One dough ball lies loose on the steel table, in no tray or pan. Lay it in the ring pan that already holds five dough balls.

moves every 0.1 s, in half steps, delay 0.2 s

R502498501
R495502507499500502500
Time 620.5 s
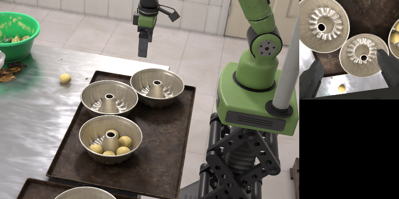C536 R514712614500600500484500401094e571623613

R485510514500500506497
R465524526502498511500
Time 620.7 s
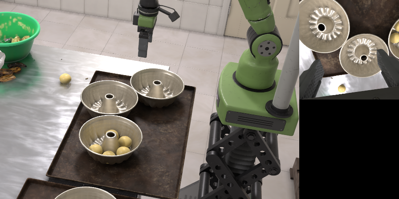C536 R514712614500600500484500401094e571623613

R446540538502498518494
R430552547503498522500
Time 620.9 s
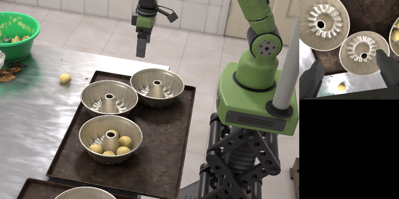C536 R511714615498600500484500401091e570624613

R424556552503498527493
R421558555503496529500
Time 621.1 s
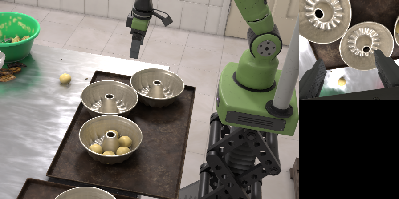C536 R505719620491600501485500401085e567626614

R419560554503496529494
R419560554503498527500
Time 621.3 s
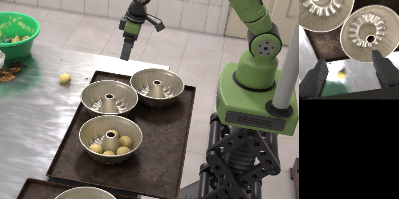C536 R498724623485599502486500401078e562630616

R418560551503498529500
R418560551503498529500
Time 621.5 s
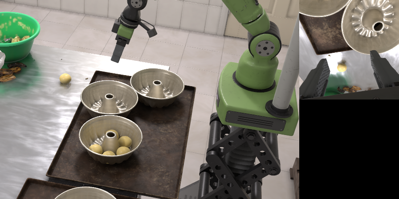C536 R488732630473596503488499401072e557634619

R418560551503496529500
R417560549504496529500
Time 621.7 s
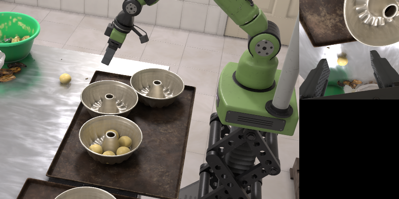C536 R479738636464593504488499401072e551640622

R417562547504496529497
R424560541503498527497
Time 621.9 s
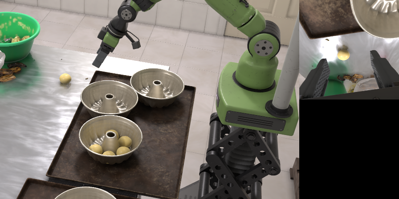C536 R471745641456590504490499401072e546647626

R428558536502498524497
R442548526500498517497
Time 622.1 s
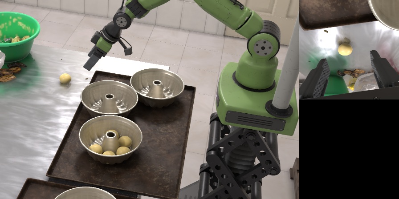C536 R462752646447585505491500400072e541656629

R460536516500498511500
R481520506
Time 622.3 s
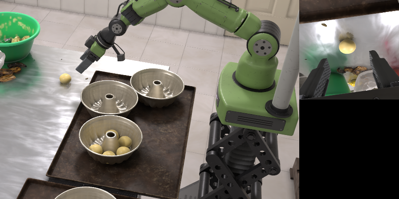C536 R456756648442582505491500400069e538665632

R494506500
R500498500
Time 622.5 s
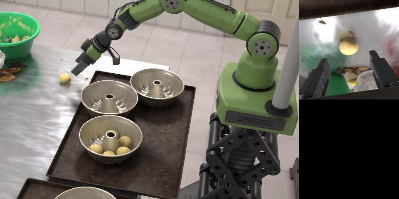C536 R451761650439579505492500400069e536672634

hold
hold
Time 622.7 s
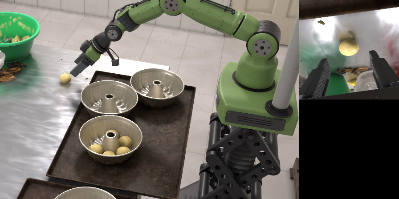C536 R451762650439579505492500400069e536674634

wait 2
R504494499
hold
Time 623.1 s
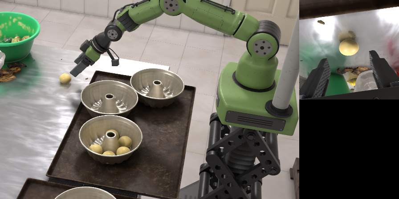C536 R451762650439579505492500400069e536674634

hold
hold
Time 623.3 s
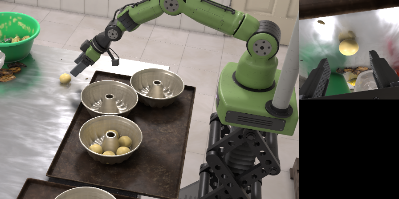C536 R451762650439579505492500400069e536674634

R495508502
R486520503
R475538504500502500500
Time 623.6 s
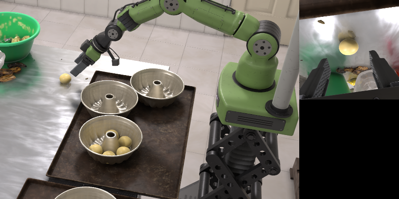C536 R451761650439579505492500400069e536674634

R467546503500502500491
R467544503
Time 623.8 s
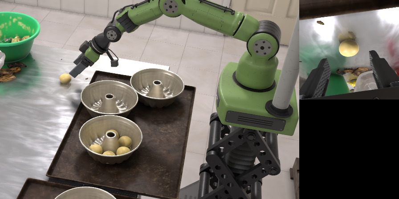C536 R449764650439579505492500400069e535677634

R473534503499500502489
R484522503
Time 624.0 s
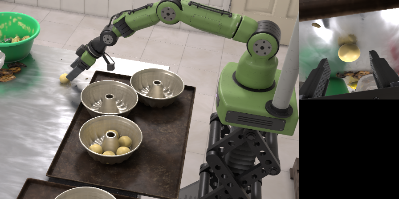C536 R446769651439579505491500400069e534685634

R491512501501500503474
R496504501502500501500
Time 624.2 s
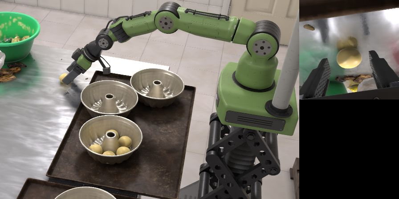C536 R442773651439579505491500400061e533693634

R498502499
R500502500
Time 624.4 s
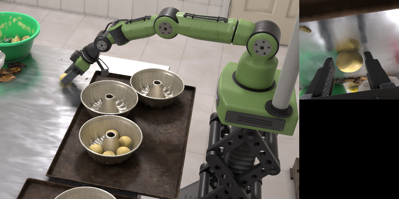C536 R441775651439579505491500400044e533697634

R502500501
hold
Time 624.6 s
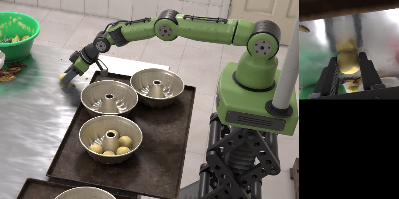C536 R441775651439579506491500400036e533699634

hold
R502480501
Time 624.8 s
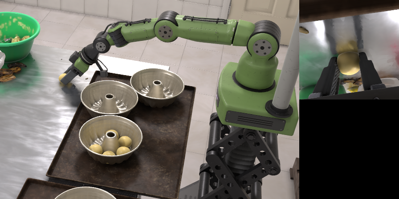C536 R441775651439579506491500400036e533700634

R503460499
R505430493
R509414486
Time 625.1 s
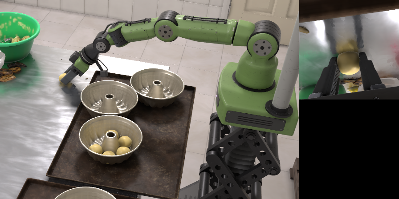C536 R441775651439579506491500400035e533699634

R510420484
R512446485
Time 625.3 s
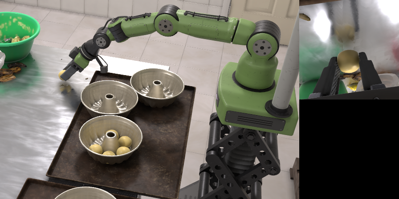C536 R441769651439579506491500400035e533692634

R508474490
hold
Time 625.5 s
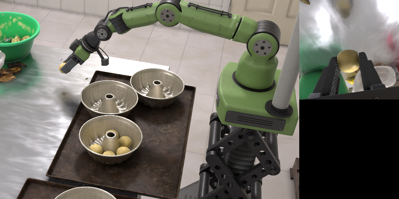C536 R441760649438579506491500400035e534682632

hold
hold
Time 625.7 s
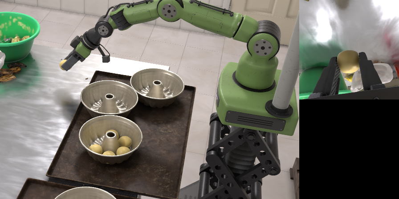C536 R442757648439579506491500400035e534679632

R507490492499502497500
R514482478498504495500
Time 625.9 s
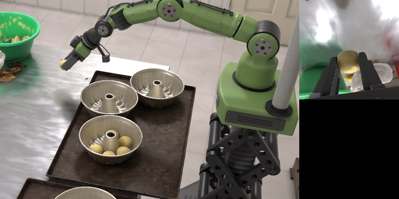C536 R442757648439579506491500400035e534679632

R523472453495508490500
R532468433493512483500
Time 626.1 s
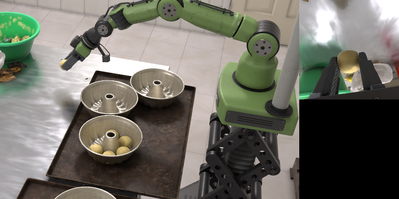C536 R442756647440580506491500400035e534678631

R539470416493514478500
R544476407493516478500
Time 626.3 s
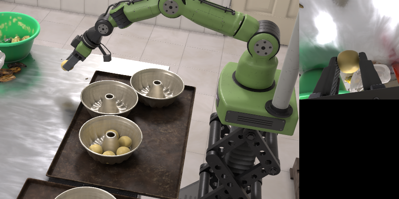C536 R445753641443582506487498401035e534674628

R548482402493516478500
R548486400494516476500
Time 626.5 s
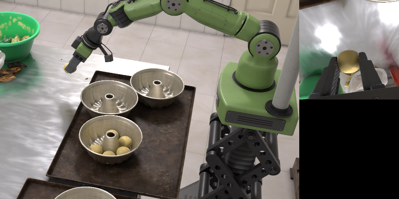C536 R448751635448585506483497401035e535669623

R548492400492516476500
R546496402492516476500
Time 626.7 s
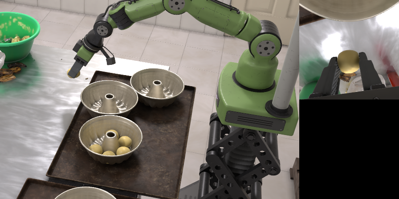C536 R454749622457590507476496403035e536665617

R546498402493516478500
R548500402493516478500
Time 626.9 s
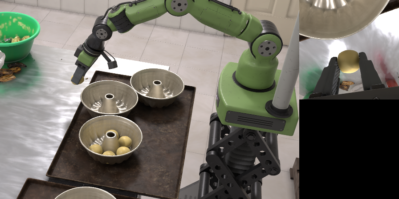C536 R458749611466594507470496405035e536663611

R548500400491516478500
R548500402492516476500
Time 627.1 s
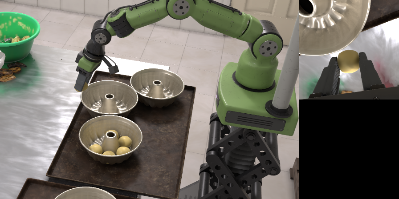C536 R463749601473596506464496407035e536663605

R548502402494516476500
R548502402493516478500
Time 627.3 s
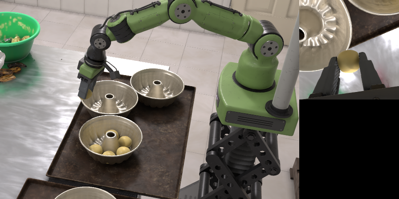C536 R467749591482598504458496409035e537664600

R544506407494514481500
R540508419495510485500
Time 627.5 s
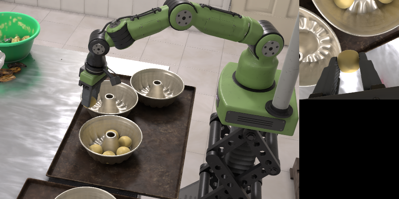C536 R471749583488599503454498411035e537667595

R530510441495506490500
R520506462
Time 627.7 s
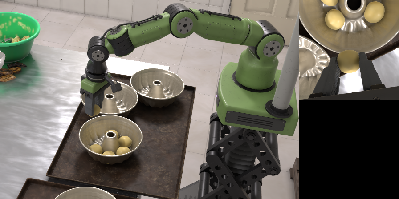C536 R476750570497600501449500414035e537670589

R510502484
hold
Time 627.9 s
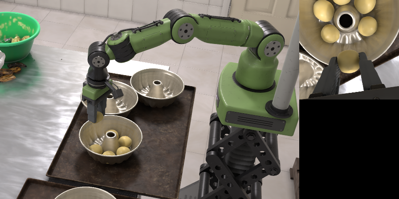C536 R479752565500600500447500415035e537673586

R504498501500500500500
hold
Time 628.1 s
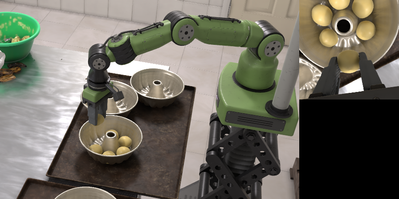C536 R479752563500600500447500415035e538674584

hold
R501508503
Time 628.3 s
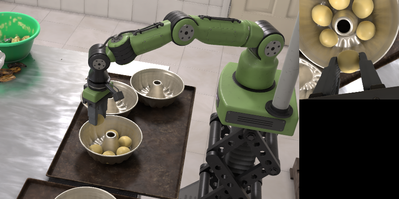C536 R479752563500600500447500415035e538674584

R501522504
R501544504
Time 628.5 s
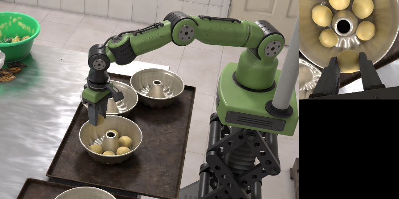C536 R479752563500600500447500415035e538674584

R501558503
R502560501
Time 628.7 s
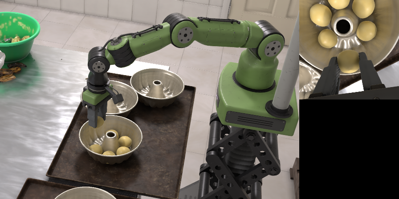C536 R479756563500600500447500415035e537676584

R504552501
R504540501
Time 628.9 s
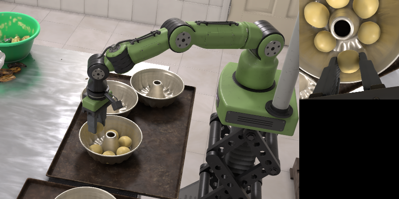C536 R479763563501600500447500415035e536680584

R504528501
R502518501
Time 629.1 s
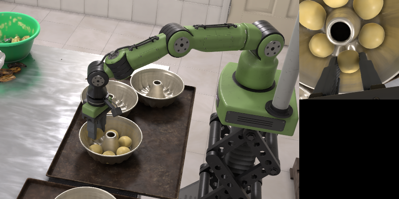C536 R479768563501600500447500415035e536684584

R502510501
R503504503
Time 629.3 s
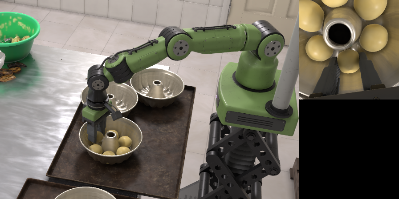C536 R479771563500600500447500415035e536687584

hold
hold
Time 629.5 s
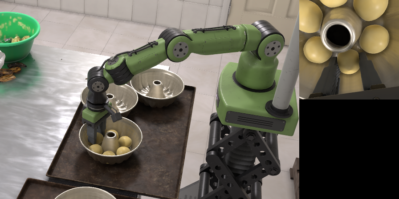C536 R479772563500600500447500415035e535688584

hold
hold
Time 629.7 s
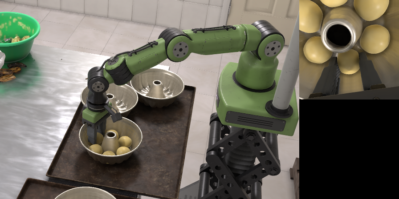C536 R479772563500600500447500415035e535688584

hold
R503498503
hold
hold
hold
R503496503500500500509
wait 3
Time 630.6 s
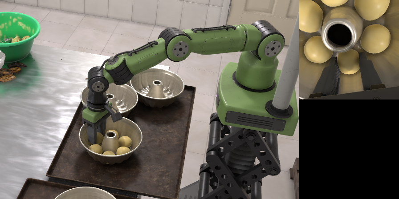C536 R479772564500600500447500415035e535688584

hold
hold
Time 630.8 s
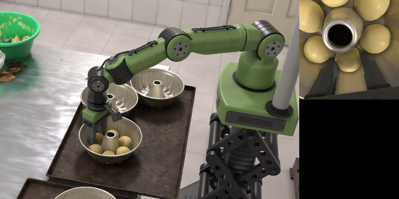C536 R479772564500600500447500415044e535688584

R504496501
R504490501
R504480501
R502466501
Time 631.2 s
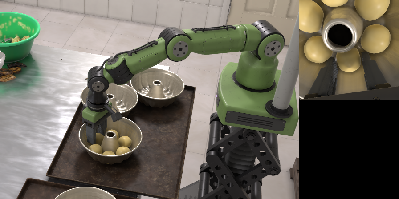C536 R479772564500600500447500415044e535688584

R502450501
R503436503
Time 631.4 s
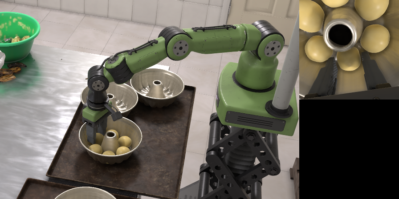C536 R479771564501600500447500415044e535687584

R507422505500500500540
R516414508500500500540
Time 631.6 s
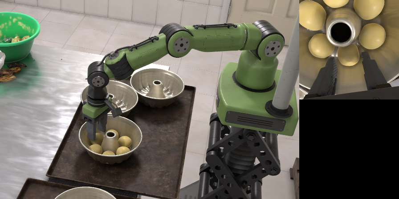C536 R479766564500600500447500415044e536683584

R530416511500500500540
R541424515500500500540
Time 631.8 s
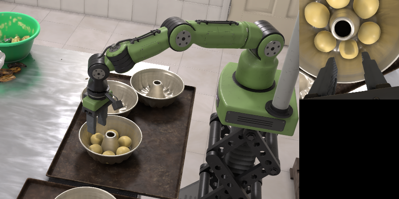C536 R479759564500600500447500415044e537678585

R543440515500500500540
R535458515500500500533
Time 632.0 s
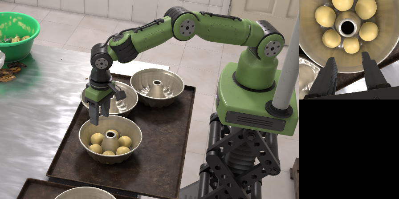C536 R482750565500600500447500415046e539668586

R522476510
hold
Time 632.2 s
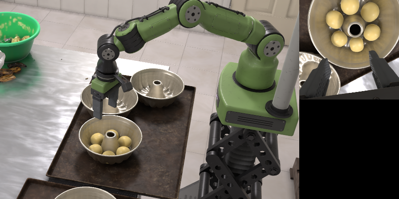C536 R486744566500600500447500415075e541660589

hold
hold
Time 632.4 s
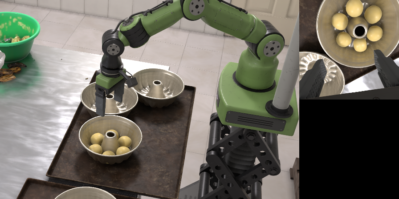C536 R488741567500600500447500415084e543656590

hold
hold
